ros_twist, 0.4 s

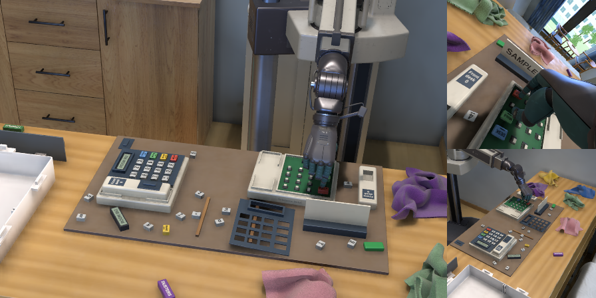R 625 -160 70, -13 5 -99, 93 -33 -14, 8, tips 15 28 122, 15 68 123, 6 36 87, -9 31 78, -18 32 70. Base. Camera 1940 -592 1025, -83 11 -54, 11 99 3

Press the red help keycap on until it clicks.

twist: {linear: {x: -0.002, y: 0.000, z: -0.026}, angular: {x: 0.00, y: 0.00, z: 0.00}}
gripper: {position: 0.002}
thumb: {thumb_x: 0.001, thumb_y: 0.006, thumb_z: -0.002}
index: {index_x: 0.001, index_y: -0.004, index_z: 0.000}
middle: {middle_x: 0.000, middle_y: -0.001, middle_z: -0.003}
ring: {ring_x: 0.000, ring_y: 0.000, ring_z: -0.001}
little: {little_x: 0.001, little_y: -0.001, little_z: -0.002}
cmd_vel: {linear: {x: 0.000, y: 0.000}, angular: {z: 0.000}}
